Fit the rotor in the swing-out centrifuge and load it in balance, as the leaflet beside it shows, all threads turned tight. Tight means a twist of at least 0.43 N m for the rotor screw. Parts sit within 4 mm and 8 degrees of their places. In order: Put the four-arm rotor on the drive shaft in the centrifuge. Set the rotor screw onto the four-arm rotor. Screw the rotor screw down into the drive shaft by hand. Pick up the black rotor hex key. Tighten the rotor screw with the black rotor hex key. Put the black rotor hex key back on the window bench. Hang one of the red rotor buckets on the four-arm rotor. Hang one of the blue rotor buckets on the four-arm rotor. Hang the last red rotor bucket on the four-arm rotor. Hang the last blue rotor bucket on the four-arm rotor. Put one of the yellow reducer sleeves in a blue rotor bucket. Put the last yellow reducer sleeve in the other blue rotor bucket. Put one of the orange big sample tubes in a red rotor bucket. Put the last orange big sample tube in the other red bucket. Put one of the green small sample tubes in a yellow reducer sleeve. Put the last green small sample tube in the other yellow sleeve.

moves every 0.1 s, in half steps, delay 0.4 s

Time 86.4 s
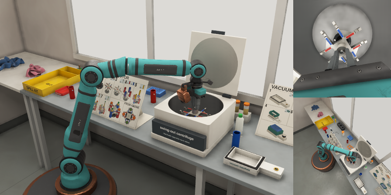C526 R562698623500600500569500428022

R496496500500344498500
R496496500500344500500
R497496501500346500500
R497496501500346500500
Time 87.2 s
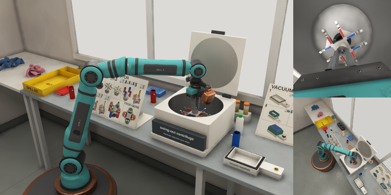C526 R562698623500600500566500575022

R498498500500404500500
hold
hold
hold
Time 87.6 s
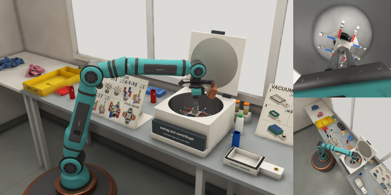C526 R562698623500600500489500599022

hold
hold
R496496500501500498478
hold
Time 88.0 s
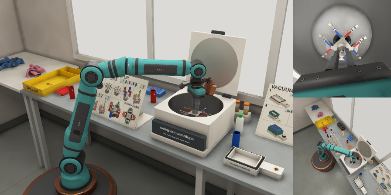C526 R562698623500600500459500591022

hold
R496496500500500500500
R496496500500518500500
R496496500500560500500
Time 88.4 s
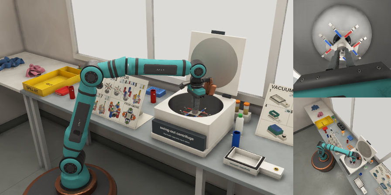C526 R562698623500600500459500591012

R498496499500604500500
R496496499500634500500
R496496499500648500500
R496496500500652500500
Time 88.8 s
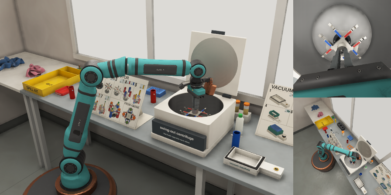C526 R562698623500600500467500594012

R496496501500654502500
R496496500501654502500
R497496500498654501500
R497496500499654501500
